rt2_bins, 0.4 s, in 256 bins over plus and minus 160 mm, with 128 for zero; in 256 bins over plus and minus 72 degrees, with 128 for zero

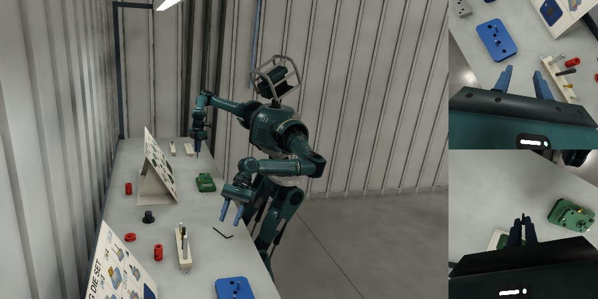R 402 -174 141, 0 0 -100, -43 90 0, 9. L 541 613 179, 48 41 -77, 63 -78 -2, 44. Base. Camera 968 1523 817, -37 -86 -35, -92 38 6

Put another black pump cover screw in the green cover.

0 120 202 125 128 128 158 254 128 128 128 128 128 128 153 128 128 128
